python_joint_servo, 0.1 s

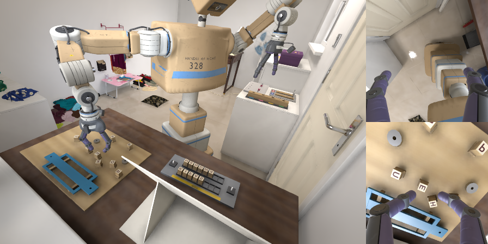R joints 90 105 -105 112 -75 -6 45, 170 -568 807, 0 0 -100, 62 79 0, 39, tips 0 -28 146, 0 28 147. L joints 148 27 -112 118 -71 46 -92, 306 200 1090, 0 0 -100, 0 -100 0, 126, tips 0 75 146, 0 -74 147. Torso joints 462. Base. Camera 761 -596 1292, -68 50 -54, 54 84 10
right.servo_j([1.578, 1.831, -1.829, 1.955, -1.305, -0.102, 0.777])
right.gripper.move(0.039)
right.move_thumb(0.000, -0.028, 0.146)
right.move_index(0.000, 0.028, 0.147)
left.servo_j([2.591, 0.468, -1.960, 2.051, -1.244, 0.811, -1.598])
left.gripper.move(0.126)
left.move_thumb(0.000, 0.075, 0.146)
left.move_index(0.000, -0.074, 0.147)
torso.move(0.462)
base.move(0.000, 0.000, 0.000)

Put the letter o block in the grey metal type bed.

right.servo_j([1.577, 1.832, -1.830, 1.950, -1.303, -0.101, 0.772])
right.move_thumb(0.000, -0.029, 0.146)
right.move_index(0.000, 0.027, 0.146)
left.servo_j([2.591, 0.464, -1.957, 2.050, -1.243, 0.813, -1.594])
base.move(0.034, 0.017, 0.000)
